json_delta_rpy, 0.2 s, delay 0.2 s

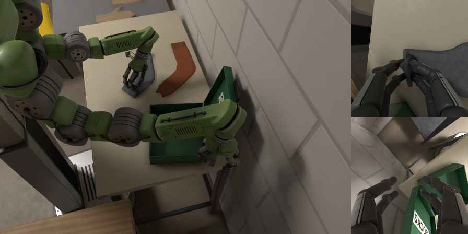R 536 -451 236, 0 0 -100, -71 71 0, 52, tips 18 -34 146, 18 34 147, -18 34 146, -18 -34 146. L 383 133 39, -49 -23 -84, 76 36 -54, 1, tips 18 3 147, 18 -14 149, -18 -13 149, -18 6 148. Base. Camera 263 -800 1119, 19 52 -83, 93 -36 -1

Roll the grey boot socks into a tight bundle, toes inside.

{"left": {"position": {"x": 0.1, "y": 0.9, "z": 1.6}, "grip": 0.35, "thumb": {"thumb_x": 0.0, "thumb_y": 14.3, "thumb_z": -0.4}, "index": {"index_x": 0.0, "index_y": -17.1, "index_z": 1.0}, "middle": {"middle_x": 0.0, "middle_y": -18.0, "middle_z": 1.2}, "ring": {"ring_x": 0.0, "ring_y": 20.0, "ring_z": 1.1}}}
